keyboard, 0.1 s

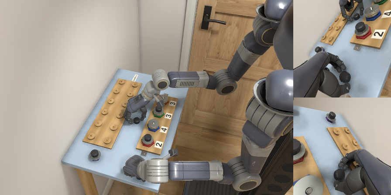R -50 917 753, 0 100 0, -97 0 -25, 36, tips 15 21 125, 23 72 126, 6 72 125, -10 40 66, -21 39 59. L -31 917 479, 0 100 0, 65 0 -76, 36, tips 15 -21 124, 24 -72 125, 6 -73 125, -10 -40 66, -21 -39 59. Base. Camera 935, 0 72 70, 100 0 0

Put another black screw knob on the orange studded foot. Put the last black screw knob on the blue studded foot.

R> x11 L> f1 x8 thumb 0 5 0 index 0 -7 0 middle 0 -7 0
